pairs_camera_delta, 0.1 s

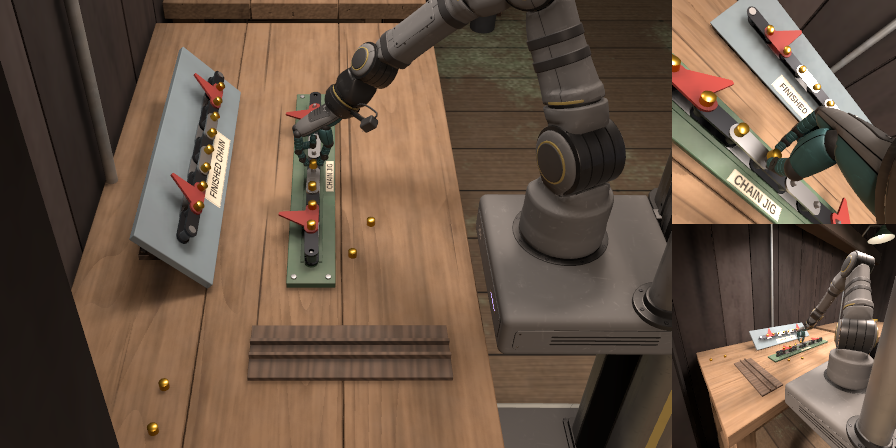R -42 -114 1488, 0 74 67, -100 0 -1, 5, tips 13 26 104, 13 49 105, 6 37 54. Base. Camera 984, 0 -74 -67

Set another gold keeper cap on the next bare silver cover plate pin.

position x=+0 y=+4 z=+4 rotation rx=+0.0 ry=+0.0 rz=+0.1 grip=-5 thumb thumb_x=+1 thumb_y=+7 thumb_z=-2 index index_x=+1 index_y=-6 index_z=-2 middle middle_x=+0 middle_y=+0 middle_z=+0 | base forward=+0 left=+0 turn_left=+0.0
